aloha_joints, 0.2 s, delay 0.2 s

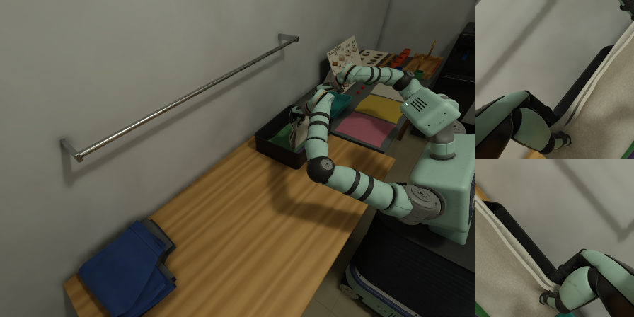R joints 128 63 -74 89 103 -90 77, 684 -136 1002, 12 1 -99, 99 11 12, 5, tips 13 25 105, 18 44 106, 3 43 107. L joints 123 57 -64 90 101 -100 86, 671 95 1003, 13 -1 -99, -99 10 -13, 5, tips 14 -25 105, 18 -42 105, 4 -42 107. Torso joints 71. Base. Camera 213 902 1644, 54 -50 -68, -73 -67 -9
[2.144, 0.989, -1.121, 1.569, 1.766, -1.752, 1.509, 0.06, 0.014, -0.025, 0.105, 0.018, -0.042, 0.105, 0.004, -0.042, 0.107, 2.226, 1.105, -1.293, 1.549, 1.806, -1.564, 1.352, 0.07, 0.013, 0.025, 0.105, 0.018, 0.044, 0.106, 0.003, 0.043, 0.107, 0.071, 0.000, 0.000, 0.000]

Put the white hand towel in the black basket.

[2.073, 0.955, -1.137, 1.531, 1.718, -1.702, 1.471, 0.00, 0.017, -0.060, 0.089, 0.015, -0.020, 0.094, 0.004, -0.029, 0.099, 2.152, 1.071, -1.304, 1.513, 1.764, -1.512, 1.320, 0.01, 0.016, 0.058, 0.090, 0.015, 0.021, 0.094, 0.004, 0.030, 0.099, 0.071, 0.000, 0.000, 0.000]
